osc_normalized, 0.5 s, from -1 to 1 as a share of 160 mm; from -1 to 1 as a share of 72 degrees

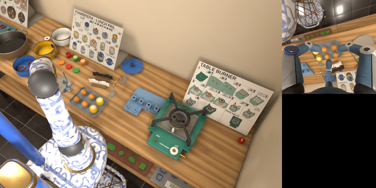R 257 294 1051, 0 0 -100, 69 72 0, 48, tips 0 -32 133, 28 16 133, -28 16 133. Base. Camera -118 -467 2079, 49 31 -81, 54 -84 1

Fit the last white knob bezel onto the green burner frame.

[0.000, 0.000, 0.000, 0.000, 0.000, 0.000, 0.32, 0.000, 0.000, 0.000, 0.000, 0.000, 0.000, 0.000, 0.000, 0.000, 0.038, 0.704, 0.001]
